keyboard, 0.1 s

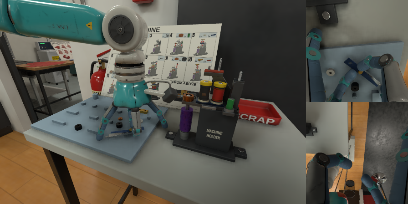R 355 -36 116, 0 100 0, 42 0 -91, 27, tips 0 -20 111, 94 0 110, 0 20 111, -94 0 110. L -45 199 276, 0 100 -1, 29 -1 -96, 7, tips 0 10 111, 78 0 121, 0 -11 111, -78 0 120. Base. Head 22 24. Camera 216, 0 41 91, 100 0 0

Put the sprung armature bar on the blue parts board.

L> a1 r2 z4 thumb 0 2 0 middle 0 -2 0
